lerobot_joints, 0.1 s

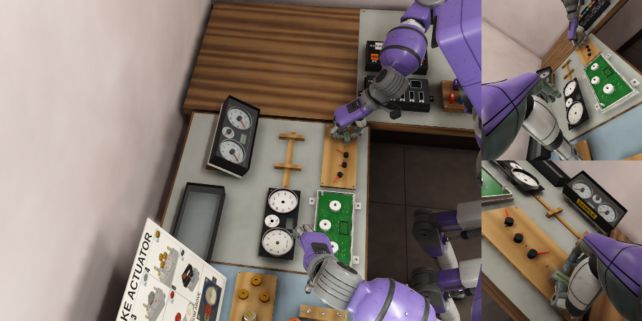R joints 135 66 -113 142 -137 63 -107, 439 -156 772, 0 0 -100, 96 28 0, 5, tips 18 32 106, 18 61 108, 6 44 67, -10 41 59. L joints 108 83 -56 99 125 -72 -69, 496 333 922, 29 -9 -95, -18 97 -14, 96, tips 15 12 123, 21 -106 124, 4 -106 125, -13 -107 122. Torso joints 256. Camera 472 863 1996, 17 -58 -80, -98 -20 -6
{"right_j1.pos": 134.6, "right_j2.pos": 65.6, "right_j3.pos": -112.9, "right_j4.pos": 141.7, "right_j5.pos": -136.7, "right_j6.pos": 62.5, "right_j7.pos": -106.8, "right_grip.pos": 5, "right_thumb_x.pos": 18.3, "right_thumb_y.pos": 31.9, "right_thumb_z.pos": 106.3, "right_index_x.pos": 17.9, "right_index_y.pos": 60.7, "right_index_z.pos": 108.0, "right_middle_x.pos": 6.3, "right_middle_y.pos": 43.5, "right_middle_z.pos": 66.8, "right_ring_x.pos": -10.2, "right_ring_y.pos": 40.9, "right_ring_z.pos": 59.0, "left_j1.pos": 107.8, "left_j2.pos": 83.2, "left_j3.pos": -55.7, "left_j4.pos": 99.2, "left_j5.pos": 124.9, "left_j6.pos": -72.4, "left_j7.pos": -69.3, "left_grip.pos": 100, "left_thumb_x.pos": 15.0, "left_thumb_y.pos": 12.0, "left_thumb_z.pos": 123.1, "left_index_x.pos": 21.1, "left_index_y.pos": -105.7, "left_index_z.pos": 124.2, "left_middle_x.pos": 4.0, "left_middle_y.pos": -106.2, "left_middle_z.pos": 125.3, "left_ring_x.pos": -12.5, "left_ring_y.pos": -106.9, "left_ring_z.pos": 121.5, "t1.pos": 255.6}

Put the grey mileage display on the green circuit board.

{"right_j1.pos": 135.9, "right_j2.pos": 65.9, "right_j3.pos": -112.1, "right_j4.pos": 142.1, "right_j5.pos": -134.5, "right_j6.pos": 63.2, "right_j7.pos": -107.6, "right_grip.pos": 0, "right_thumb_x.pos": 18.4, "right_thumb_y.pos": 40.6, "right_thumb_z.pos": 101.9, "right_index_x.pos": 19.5, "right_index_y.pos": 50.5, "right_index_z.pos": 102.7, "right_middle_x.pos": 6.3, "right_middle_y.pos": 43.5, "right_middle_z.pos": 63.8, "right_ring_x.pos": -10.2, "right_ring_y.pos": 41.6, "right_ring_z.pos": 57.9, "left_j1.pos": 107.8, "left_j2.pos": 83.3, "left_j3.pos": -55.7, "left_j4.pos": 99.2, "left_j5.pos": 124.9, "left_j6.pos": -72.3, "left_j7.pos": -69.3, "left_grip.pos": 100, "left_thumb_x.pos": 15.0, "left_thumb_y.pos": 12.0, "left_thumb_z.pos": 123.1, "left_index_x.pos": 21.1, "left_index_y.pos": -105.7, "left_index_z.pos": 124.2, "left_middle_x.pos": 4.0, "left_middle_y.pos": -106.2, "left_middle_z.pos": 125.3, "left_ring_x.pos": -12.5, "left_ring_y.pos": -106.9, "left_ring_z.pos": 121.5, "t1.pos": 255.6}
